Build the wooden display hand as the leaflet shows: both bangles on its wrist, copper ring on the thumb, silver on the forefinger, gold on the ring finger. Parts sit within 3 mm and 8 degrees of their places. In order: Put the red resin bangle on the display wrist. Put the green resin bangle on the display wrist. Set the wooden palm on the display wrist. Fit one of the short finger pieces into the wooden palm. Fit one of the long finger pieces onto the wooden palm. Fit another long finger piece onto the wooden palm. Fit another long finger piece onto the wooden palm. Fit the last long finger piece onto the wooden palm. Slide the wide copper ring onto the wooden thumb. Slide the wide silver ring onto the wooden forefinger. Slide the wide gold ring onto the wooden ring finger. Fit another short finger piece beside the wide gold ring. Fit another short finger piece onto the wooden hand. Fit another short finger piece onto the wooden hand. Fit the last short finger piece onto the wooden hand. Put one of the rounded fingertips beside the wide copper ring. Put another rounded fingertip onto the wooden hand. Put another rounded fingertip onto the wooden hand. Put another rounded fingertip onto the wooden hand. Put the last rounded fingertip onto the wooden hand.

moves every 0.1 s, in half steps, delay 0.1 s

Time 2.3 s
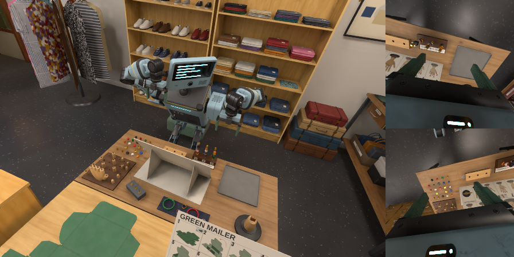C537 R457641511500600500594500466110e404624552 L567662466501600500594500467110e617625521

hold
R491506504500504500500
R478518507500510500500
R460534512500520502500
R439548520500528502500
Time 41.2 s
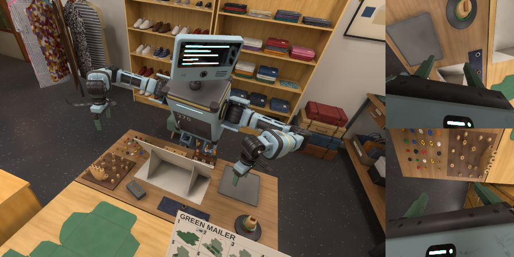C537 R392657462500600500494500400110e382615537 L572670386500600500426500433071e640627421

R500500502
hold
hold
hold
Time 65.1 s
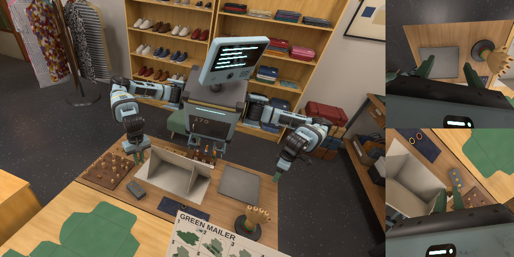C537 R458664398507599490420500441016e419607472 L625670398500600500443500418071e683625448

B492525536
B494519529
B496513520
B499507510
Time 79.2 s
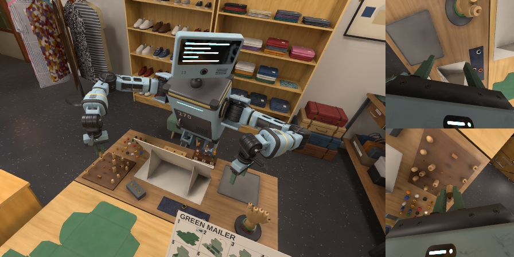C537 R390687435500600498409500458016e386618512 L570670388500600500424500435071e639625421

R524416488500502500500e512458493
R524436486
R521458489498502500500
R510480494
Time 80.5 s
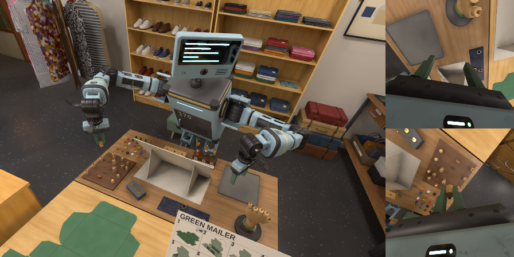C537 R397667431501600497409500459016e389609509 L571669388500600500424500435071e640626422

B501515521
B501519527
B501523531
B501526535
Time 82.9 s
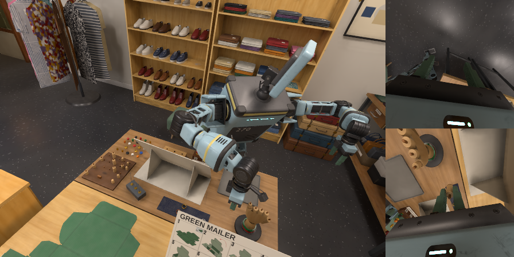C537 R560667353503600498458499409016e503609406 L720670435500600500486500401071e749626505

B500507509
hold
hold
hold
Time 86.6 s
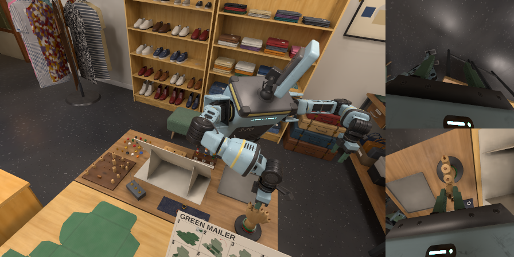C537 R587674359505600498460500408016e519610399 L725670439500600500489500401071e752626510

hold
R500500500500500500510
hold
hold
hold
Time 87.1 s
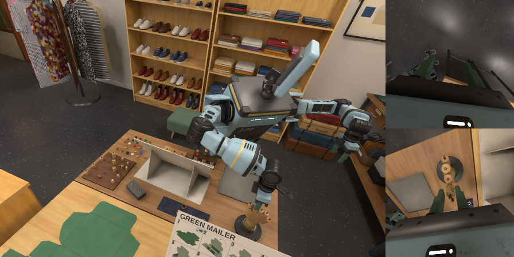C537 R587674359505600498460500408026e519610399 L725670439500600500489500401071e752626510

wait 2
R500486500
R498470500
R491454502
R483446504502500500500
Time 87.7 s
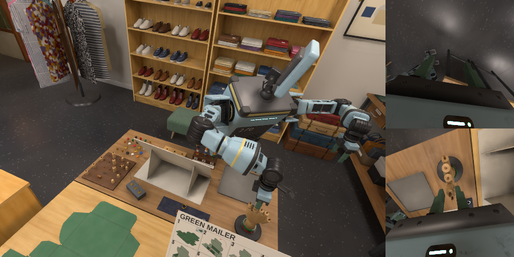C537 R587671359505600498460500408026e519609399 L725670439500600500489500401071e752625510

R460452510501500502500
R441466514
R443478512501498502500
R461488508
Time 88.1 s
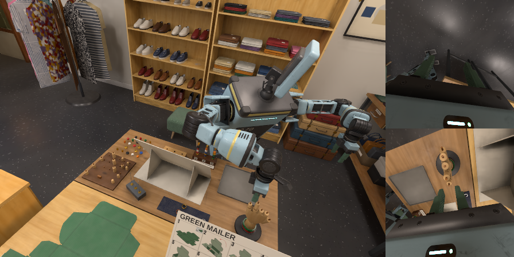C537 R579661361504600498460500408026e512606403 L725670439500600500489500401071e752626510

R482494506
hold
R500500500
hold
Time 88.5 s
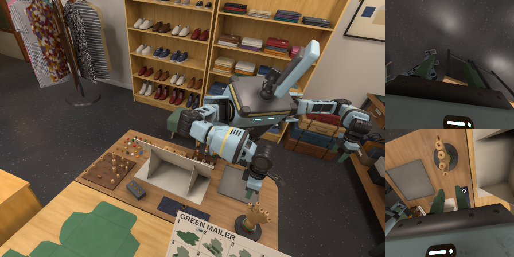C537 R574659362503600499461500408026e508606405 L725670439500600500489500401071e752626510

hold
B500498497
B500494492
B499490487
B499486482
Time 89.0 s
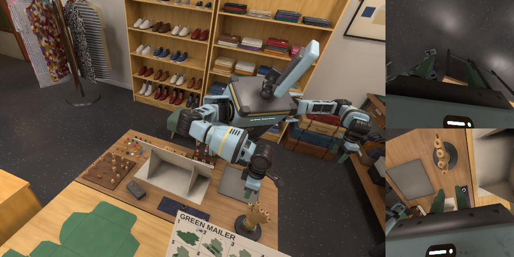C537 R572659363503600499460500409026e506606406 L724670437500600500488500401071e751626508

B498482476
B498479471
B497476467
B497473463
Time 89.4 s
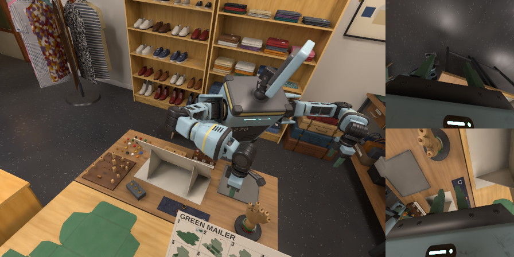C537 R554659364503600499453500412026e492606412 L711670428500600500481500402071e744626497

B497470460
B497467456
B496465454
B496464451
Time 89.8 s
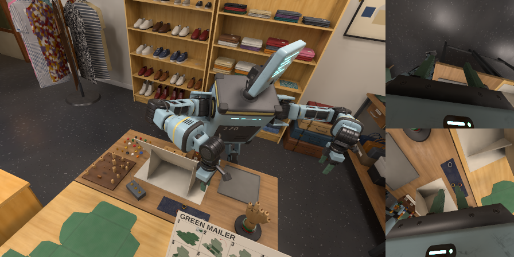C537 R525659369503600499443500418026e469606424 L688670414500600500469500405071e729625478

B496463450
B495462449
B495462449
B496462449
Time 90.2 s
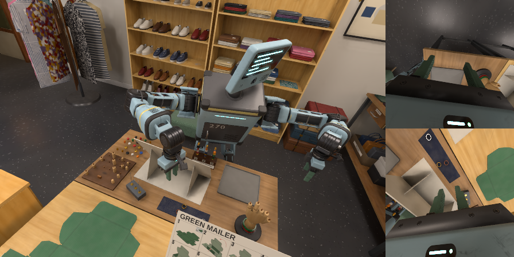C537 R489659381503600498431500427026e442606444 L657670400500600500455500411071e707625458

B496463450
B496464451
B496466453
B496467456
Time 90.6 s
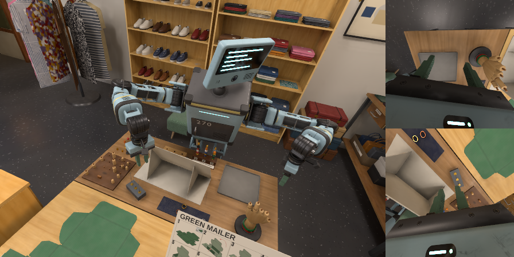C537 R455659398502600498421501439026e418606467 L624670391500600500442500418071e682625440

B496470459
B497472462
B498475467
B498479471
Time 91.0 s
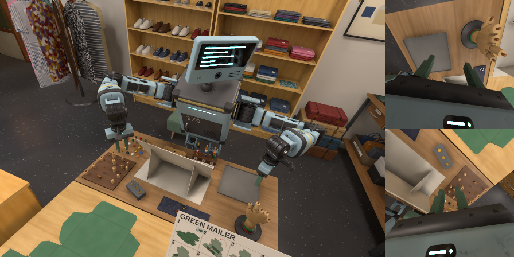C537 R429659416502600497414501449026e401606489 L595669388500600500432500427071e660625429

B498482476
R502500500 B499486481
B499490486
B500494491
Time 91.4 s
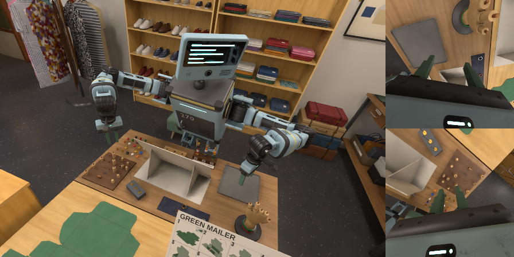C537 R414659428502600497410501456026e393606503 L579669388500600500427500432071e646625424

hold
hold
hold
hold
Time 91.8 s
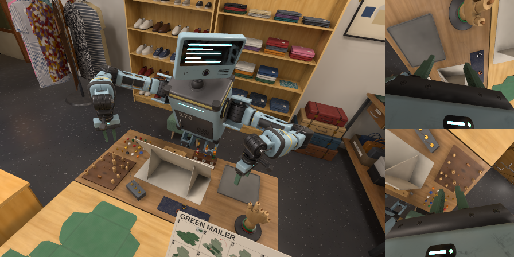C537 R412659431502600497410501457026e391606506 L575670388500600500426500433071e643625423

hold
R494514507
R491532512
R486554521
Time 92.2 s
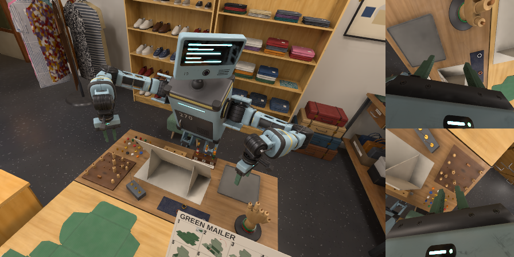C537 R411660431502600497410500457026e391607507 L575670388500600500426500433071e643625423

R480570528502498500500
R477582531
R479584532501500502500
R479586532501500502500e488532522
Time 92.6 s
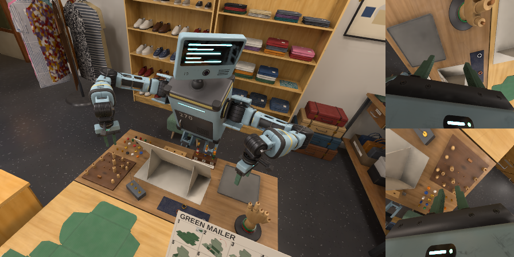C537 R407675436502600498410501457026e387614511 L575670388500600500426500433071e643626423

R482588529e492526516
R486588523502498500500
R490582516
R494566509
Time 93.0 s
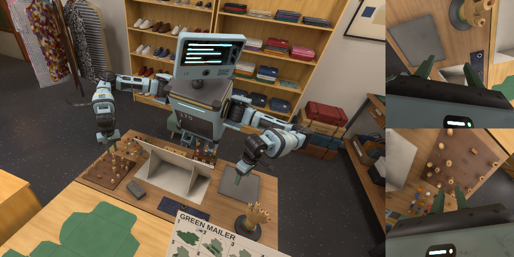C537 R404694442500600500410500456026e385620515 L575670388500600500426500433071e643626423

R497546503
R500524502
R500508500
hold
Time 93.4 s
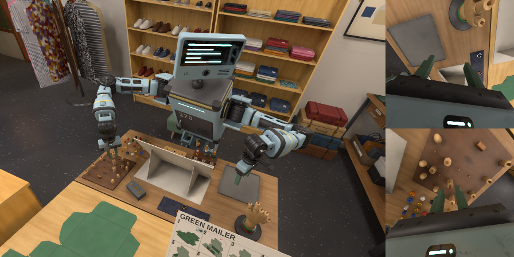C537 R403705444500600500410500456026e385625514 L575670388500600500426500433071e643626423

hold
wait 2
R498520500
R498540500
R500550500
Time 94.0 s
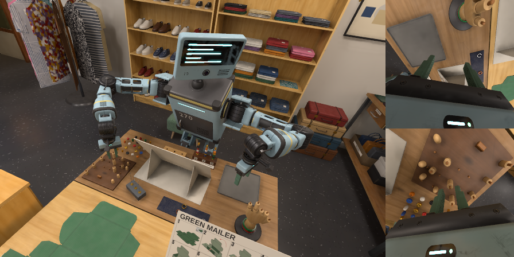C537 R402706443500600500410500456026e385626514 L575669388500600500426500433071e643626423

R500544500
R500528500
hold
hold
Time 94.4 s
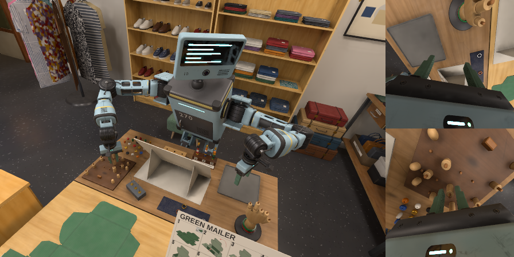C537 R402715443500600500410500456026e385630512 L575670388500600500426500433071e643626423

hold
R500500502500500500474
hold
R500500500
hold
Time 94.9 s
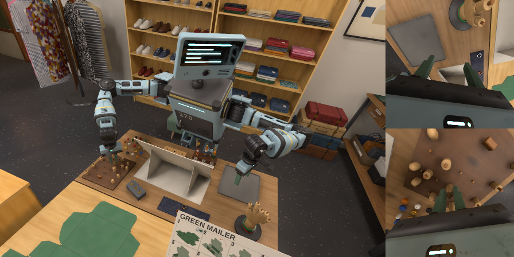C537 R402715443500600500410500456017e385630512 L575670388500600500426500433071e643626423

hold
hold
R500482500e500486502
R500462498
R504440493
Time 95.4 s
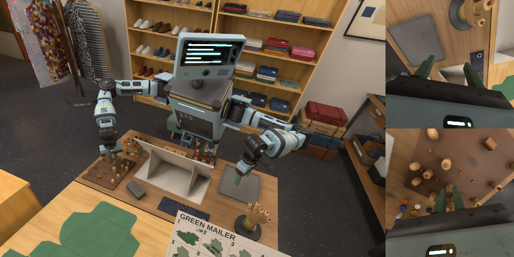C537 R402714443500600500410500456016e385628512 L575670388500600500426500433071e643626423

R510424484502500500500
R517414475
R521410466502502500500e513456474
R522408462
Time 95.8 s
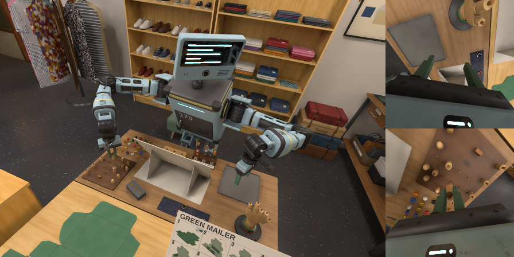C537 R404698440500600500410500456016e386623512 L575669388500600500426500433071e643626423

R525408459501500502500
R527416459504500501500
R528410456502502500500
R528412456
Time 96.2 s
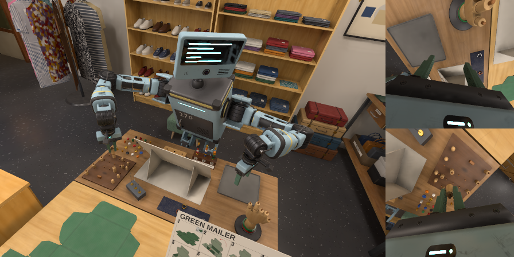C537 R410678432499600502410500457016e390613504 L575670388500600500426500433071e643625423

R527414457
R525416457501500502500e535458459
R525420461e538460458
R521438468502502500500e531472467
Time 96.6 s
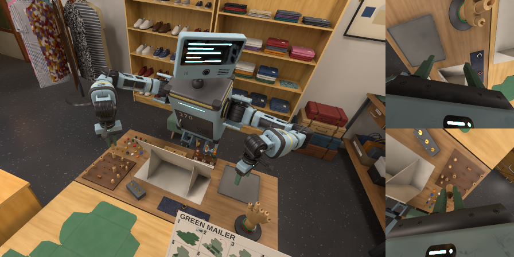C537 R416659422499600502410500457016e396605495 L575670388500600500426500433071e643625423

R514458479e522480477
R507480489
R501494496
hold
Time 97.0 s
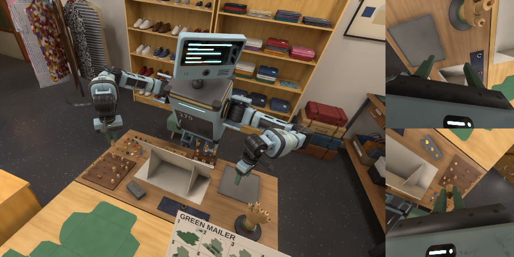C537 R419649418499600503409500458016e401600490 L575669388500600500426500433071e643625423

hold
hold
B500502503
B500506508
B500510514
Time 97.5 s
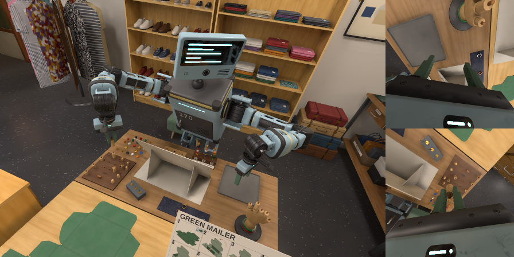C537 R419649417499600503409500458016e402600489 L576669388500600500426500433071e643625423

B501515520
B501519525
B501522530
B500524535
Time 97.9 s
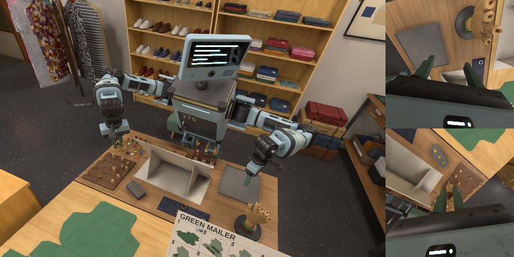C537 R431649408499600503412500453016e409601479 L588669388500600500430500429071e654625427

B500527539
B500531542
B500533546
B500535549
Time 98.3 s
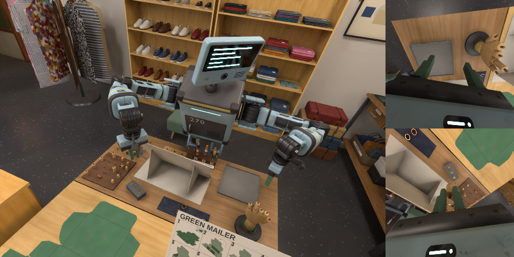C537 R454649393498600503418500443016e425601461 L614669391500600500439500421071e674625437

B500536551
B500537552
B500538553
B501539553
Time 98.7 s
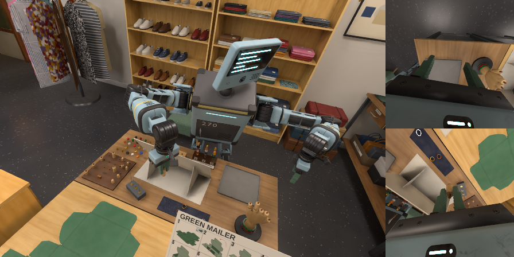C537 R489649376498600503428500431016e449601439 L647670398500600500451500413071e699625454

B501538552
B500537551
B500536550
B500534548
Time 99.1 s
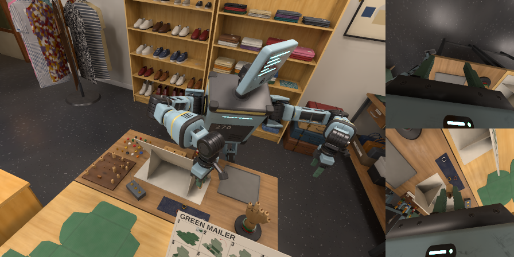C537 R528649364497600502439500420016e478601420 L680670411500600500466500406071e723625474

B500531544
B500529541
R498500501 B500526537
B500523532
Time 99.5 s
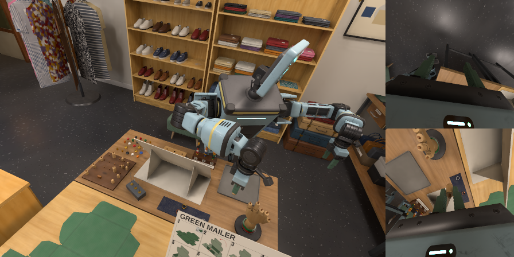C537 R561649360497600502451500413016e504600408 L705670427500600500479500402071e739625495

B501520527
B501516522
B501512517
B500508511
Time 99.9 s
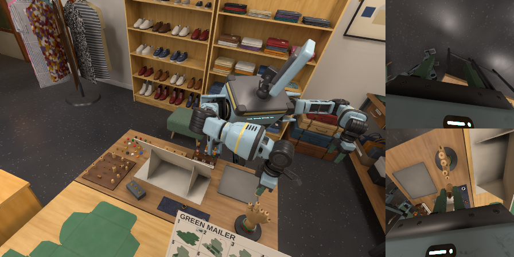C537 R583649359497600502459500409016e522600402 L721670439500600500488500401071e748625510

B500504506
hold
hold
hold
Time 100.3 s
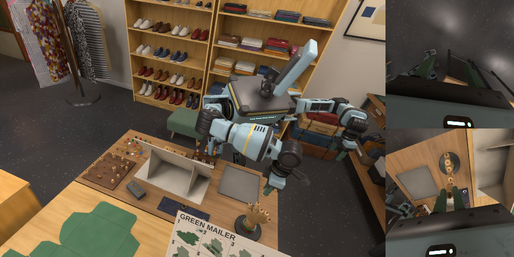C537 R588649360497600501461500408016e526600401 L724670442500600500490500401071e751625513

hold
hold
R507512496
R517528490
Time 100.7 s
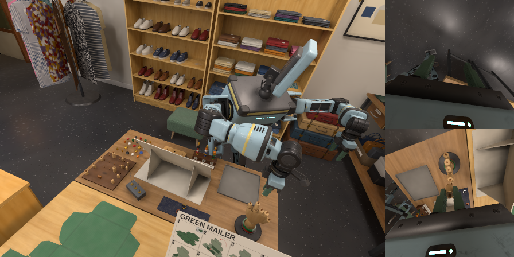C537 R588649359497600501461500408016e526600401 L724670442500600500490500401071e750625513

R524546486501502502500
R529556485
R519554490500502502500
R507542498
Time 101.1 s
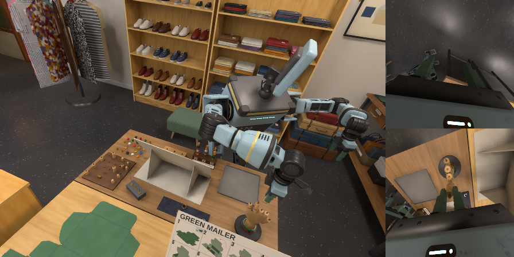C537 R593658357496600502460501409016e531605398 L724670442500600500490500401071e751625513

R500522500
hold
hold
hold
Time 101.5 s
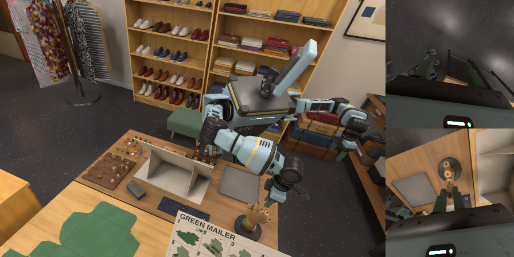C537 R594664356495600502459500409016e532607397 L724670442500600500490500401071e751625513

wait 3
R500510502
R500522502
R500526502498500500500
R500524502
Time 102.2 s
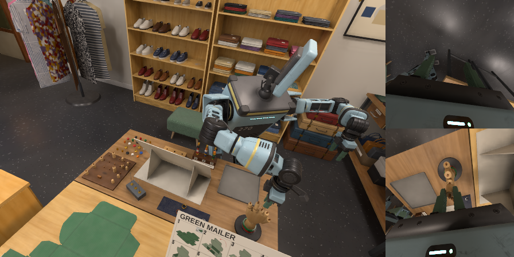C537 R593667356495600502459500409016e532608397 L724670442500600500490500401071e751625513

R500520502
R500518500
R498518500
R498520501
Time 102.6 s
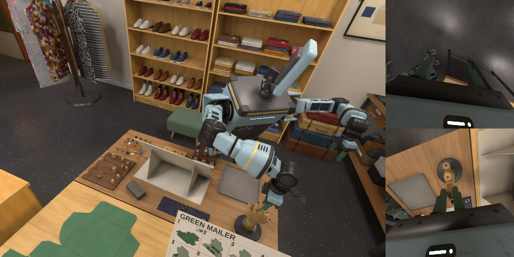C537 R593671356495600501459499409016e531610397 L724670442500600500490500401071e751625513

R500512500
hold
hold
R500500500
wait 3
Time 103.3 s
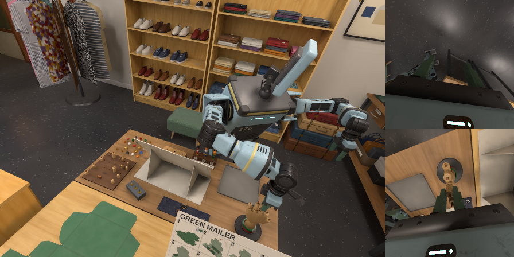C537 R593673357495600501459499409016e531611397 L724670442500600500490500401071e751625513

R500500500500500500510
hold
hold
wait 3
R500486500
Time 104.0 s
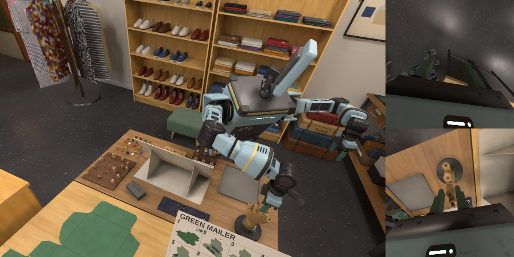C537 R593673357495600501459499409026e531611397 L724670442500600500490500401071e751625513

R502468499
R502450499
R498440500
R472448505500498500500
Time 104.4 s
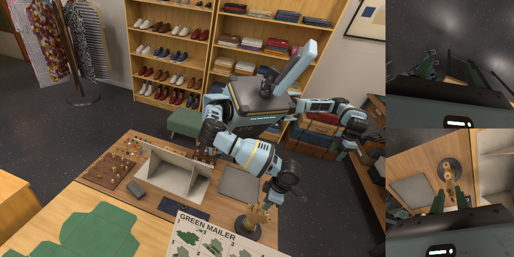C537 R593666356496600501459499409026e531609397 L724670442500600500490500401071e751625513

R444464510500498498500
R426484514
R424498514500498498500
R439506511
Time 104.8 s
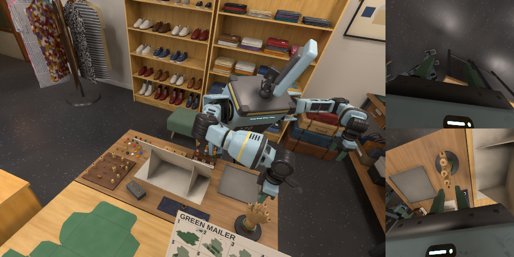C537 R583658358497600501460499408026e521606401 L724670442500600500490500401071e751625513

R459506506e463502515
R481502503500500500500e481498510
Re495498503
R500500500
